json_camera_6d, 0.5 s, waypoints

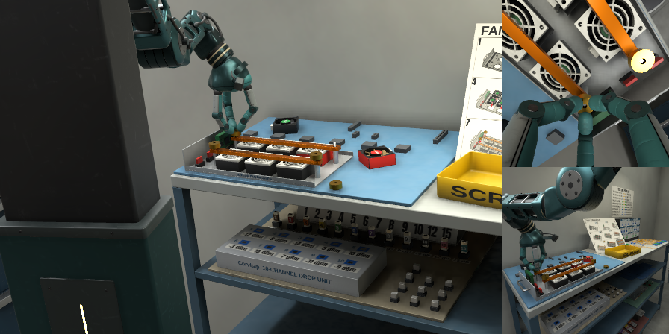R -37 -93 1664, 10 94 34, -96 1 26, 11, tips 0 -12 150, 12 7 150, -13 8 150. Base. Camera 1444, -11 -93 -35
{"arm": {"position": [-0.037, -0.093, 1.664], "rotation": [-0.243, 0.353, -0.904, -0.965, 0.006, 0.262], "gripper": 0.011, "thumb": [0.000, -0.012, 0.150], "index": [0.012, 0.007, 0.150], "middle": [-0.013, 0.008, 0.150]}, "base": [0.000, 0.000, 0.000]}

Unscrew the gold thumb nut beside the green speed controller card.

{"arm": {"position": [-0.036, -0.090, 1.666], "rotation": [0.801, 0.125, -0.586, -0.590, 0.330, -0.737], "gripper": 0.001, "thumb": [0.000, 0.004, 0.140], "index": [-0.011, -0.007, 0.133], "middle": [0.011, -0.006, 0.133]}, "base": [0.000, 0.000, 0.000]}
